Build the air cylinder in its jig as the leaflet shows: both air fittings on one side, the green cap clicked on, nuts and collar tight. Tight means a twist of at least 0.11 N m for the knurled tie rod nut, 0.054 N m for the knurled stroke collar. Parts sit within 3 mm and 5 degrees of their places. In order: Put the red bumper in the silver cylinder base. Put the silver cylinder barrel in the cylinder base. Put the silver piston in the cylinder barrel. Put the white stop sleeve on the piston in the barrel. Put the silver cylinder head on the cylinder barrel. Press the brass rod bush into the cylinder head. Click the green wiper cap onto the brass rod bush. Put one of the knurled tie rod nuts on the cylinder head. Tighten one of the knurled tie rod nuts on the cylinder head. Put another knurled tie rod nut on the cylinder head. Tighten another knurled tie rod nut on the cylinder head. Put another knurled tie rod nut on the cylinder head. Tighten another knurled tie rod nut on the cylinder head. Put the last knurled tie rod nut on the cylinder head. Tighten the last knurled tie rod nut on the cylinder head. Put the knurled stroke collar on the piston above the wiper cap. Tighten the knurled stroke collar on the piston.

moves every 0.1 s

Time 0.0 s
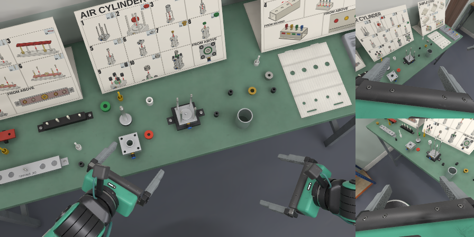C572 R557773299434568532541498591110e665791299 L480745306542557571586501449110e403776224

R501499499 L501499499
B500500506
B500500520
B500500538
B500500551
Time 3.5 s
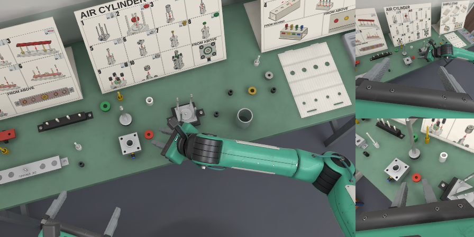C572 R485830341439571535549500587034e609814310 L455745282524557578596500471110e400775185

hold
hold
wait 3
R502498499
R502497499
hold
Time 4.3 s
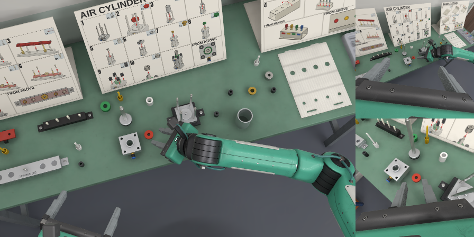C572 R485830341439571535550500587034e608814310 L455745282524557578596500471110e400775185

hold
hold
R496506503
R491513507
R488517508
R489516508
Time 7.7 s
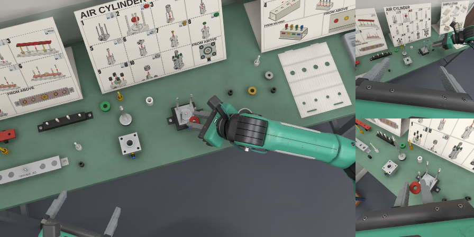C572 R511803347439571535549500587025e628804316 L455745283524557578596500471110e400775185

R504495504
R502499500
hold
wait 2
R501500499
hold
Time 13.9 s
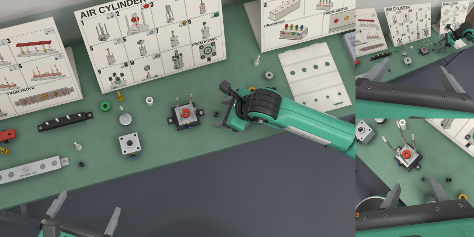C572 R533819356460590516537500593066e639797318 L455745283524557579596500471110e400776185

R540493500492491479500
R536494500494492480500
R530495500495493483500
R522496500497494487500
R516497501498496491500e499485505
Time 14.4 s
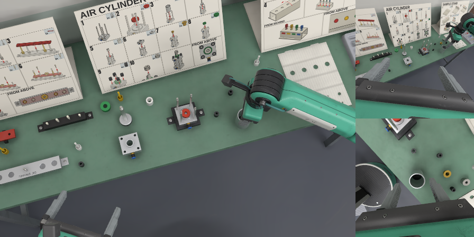C572 R550816356490599502523500597066e639786322 L455745283524557578596500471110e400776185

R510497500499498495500e500488504
hold
hold
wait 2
R501500499
R501501499
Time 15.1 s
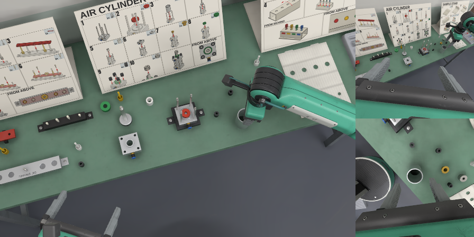C572 R552816356495600501521500598066e640783323 L455745283524557578596500471110e400775185

hold
hold
hold
R500512500
R499523500
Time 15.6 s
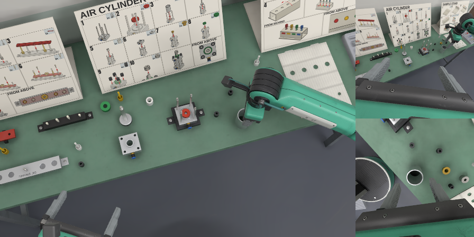C572 R552820356494600501521500598066e640784323 L455745282524557579596500471110e400775185

R500527500
R500523500500500500500
R500520500
R500516500
R501510499
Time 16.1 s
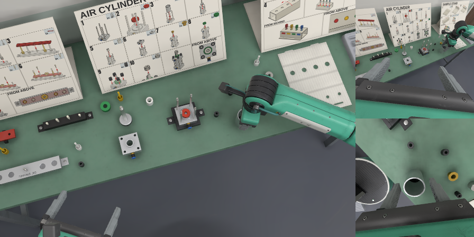C572 R551831357495600501521500598066e639789321 L455745283524557578596500471110e400775185

hold
hold
R501499500500500500460
R501499500500500500460
R501499499500500500460
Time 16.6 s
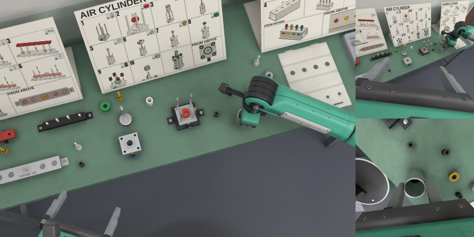C572 R551832357495600501521500598045e640790321 L455745283524557578596500471110e400775185

R501499499500500500460
R501499499500500500490
R501499499500500500490
R501499499500500500490
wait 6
R501498500
hold
hold
hold
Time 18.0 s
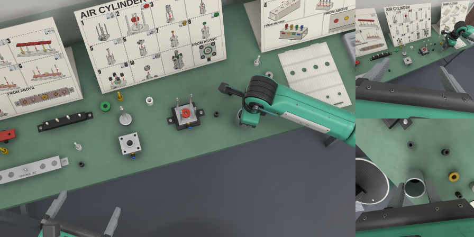C572 R551831357495600501521500598045e639789321 L455745283524557578596500471110e400775185

R501486499
R499473499500499500500
R494461500500495500500
R488455501500490500500
R480454503500487500500e478465513
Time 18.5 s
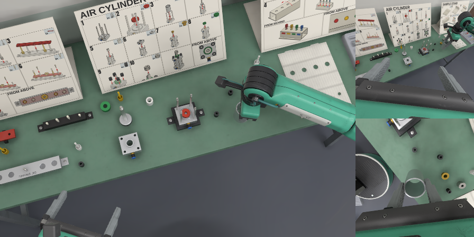C572 R547814357495600500511501599045e636782324 L455745283524557578596500471110e400775185

R472457505500486500500e470462513
R465462507501485501500e464469510
R459468507501485501500e458467508
R458473507500486500500e454468505
R458476508501486500500
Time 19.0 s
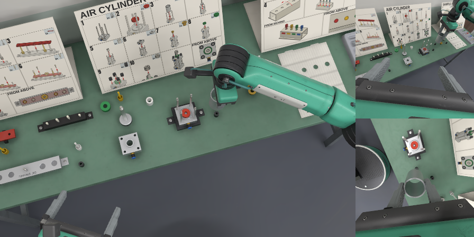C572 R526797361495600498484501599045e616764329 L455745283524557578596500471110e400775185

R464483506501488501500
R472488505501492501500
R486493502500496501500
hold
hold
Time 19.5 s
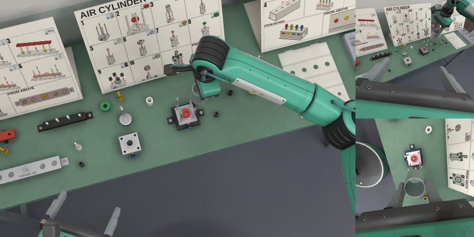C572 R516793363495600498474500597045e603758328 L455745283524557578596500471110e400775185

hold
hold
hold
hold
hold
R490500497
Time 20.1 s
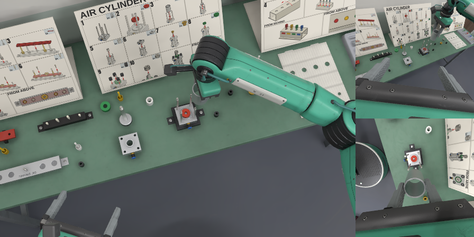C572 R516793363495600498474500597045e603758328 L455745282524557578596500471110e400775185

R479503495
R476507494
R482510495
R492512497501500500500
R499514499
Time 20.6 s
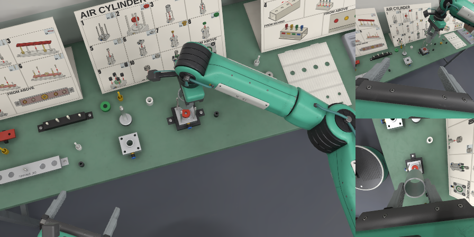C572 R507797361495600499474500597045e594760326 L455746282524557578596500471110e400775185

R502520499
R502527499
R501530500
R501531500
R501530499
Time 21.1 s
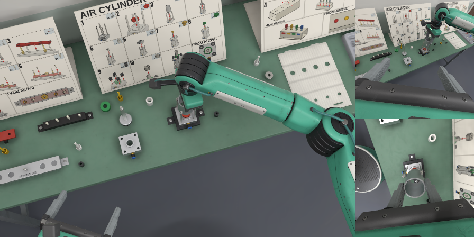C572 R507812361495600499474500597045e595767326 L455745283524557578596500471110e400775185

R502529499
R501522499
R501515499
R501509499
R502507499
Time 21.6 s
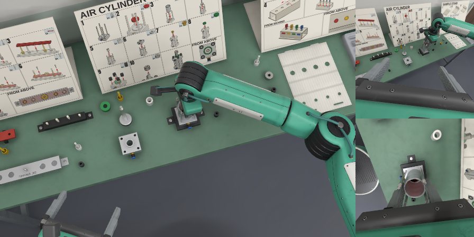C572 R507823361495600499474500597045e595772325 L455745283524557578596500471110e400775185

R502504499
hold
hold
R501499500500500500511
hold
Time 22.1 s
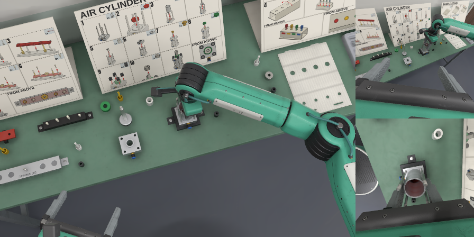C572 R507825361495600499474500597056e595773325 L455745282524557578596500471110e400775185

hold
R501499499
R501497499
R502489499
R502479499
R503471499
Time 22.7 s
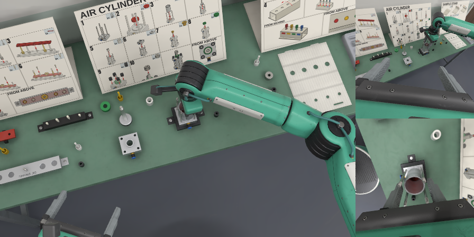C572 R507820361495600499474500597056e596771326 L455745283524557578596500471110e400775185

R503468500
R503472500
R502478500
R502487499
hold
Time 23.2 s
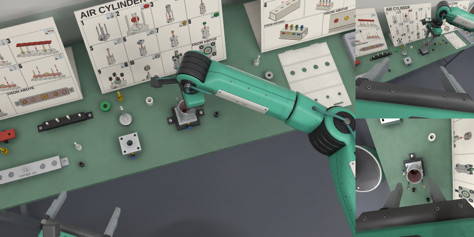C572 R507808361495600499474500597056e596765326 L455745282524557578596500471110e400775185

hold
hold
R508498500499503504500 L502504505500500500460
R515497501498507508500 L502511512500500500460
R525496504498513512500 L503516518501500500460
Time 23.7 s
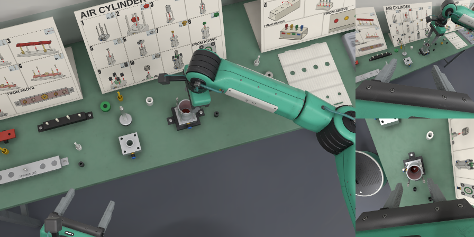C572 R511807362487599498481500598056e602766327 L456749286524557578596500470069e400776185

R531494505498517517500e554523502 L502521523501500500462
R537493506498520520500 L502528530
R541492508500522522500 L502534537
R541492509502522522500 L501536540
R539492509503521521500 L501536539
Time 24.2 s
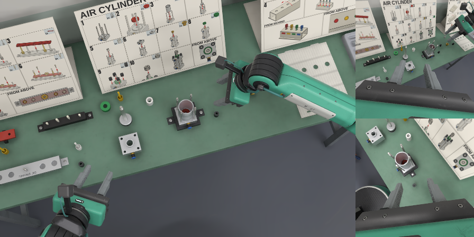C572 R531804366453588510520499598056e636779325 L456766305525557579595500470042e402785194

R538492509504520520500 L501537539501499500500
R538492509505519518500 L502537539
R536492509507518517500 L502537539
R535492508508517516500 L501537540501500500500
R529493506507514513500 L500537540
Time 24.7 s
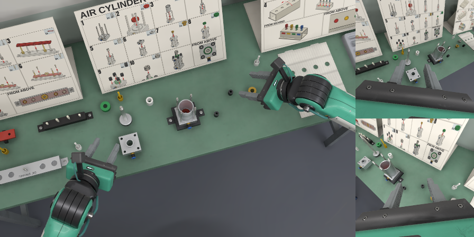C572 R551800372436566539552500585056e664787312 L457786326525556579595500470042e409800207

R522494505505511509500 L500536539
R516496504504508507500 L500534537
R512498503504506505500 L501532534501499500500
R507498501 L501526527
R503498500501501501500 L500519519
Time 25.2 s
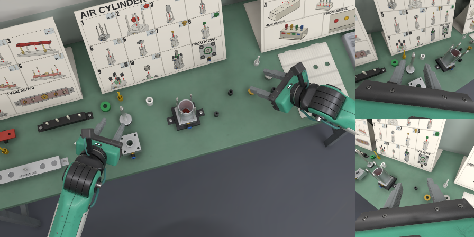C572 R557798374435557550561500579056e673790305 L457803344524555580596500471042e418810218

L499513515
L500510511501500499500
L500505506
hold
hold
hold
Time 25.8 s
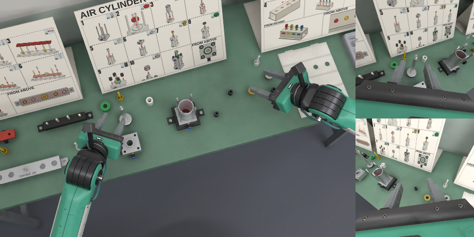C572 R557799374435557550562500579056e673790305 L457807348525554580596500471042e420812221

hold
R500499499
R499499499 L500498498
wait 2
L500499499
hold
L501500500
L504507508
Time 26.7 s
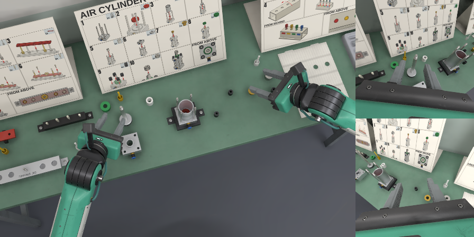C572 R557798374435557550562500579056e673790305 L457807348525554580596500471042e420812221

L508514516
L509516519
R500499499 L508515517
L506513514
L504511511
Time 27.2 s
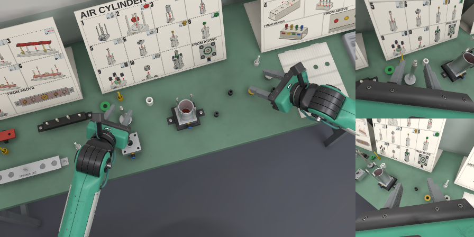C572 R557798374435557550562500579056e673790305 L461816358525554580596500470042e426816228

L502506506
hold
hold
L500499499500500500460
L500499499500500500460
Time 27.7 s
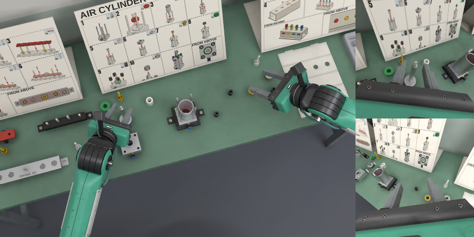C572 R557798374435557550562500579056e673790305 L462817359525554580596500471025e427816229

L500499499500500500464
hold
hold
hold
L501485499
L503470498
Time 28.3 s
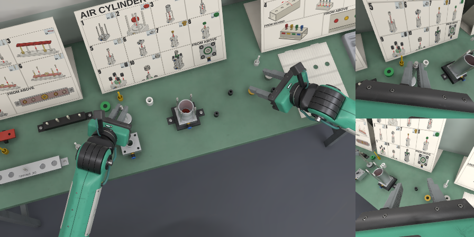C572 R557799374435557550562500579056e673790305 L462813359525554580596500471011e427816230

L508456496500502500500
L514450494500504500500
L518446493500505500500
L521446492501506500500
L519451492501506500500e501483521
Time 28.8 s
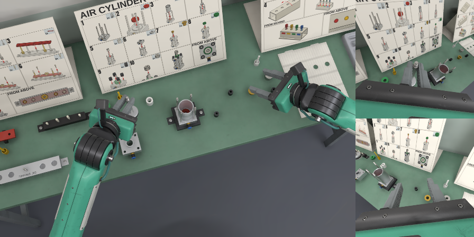C572 R557798374435557550562500579056e673790305 L470787356531554578593500463011e424806238

L516457493500505500500e502484520
L512466495500503500500e502487516
L509475496501502500500
L505487497
L502495498500501500500
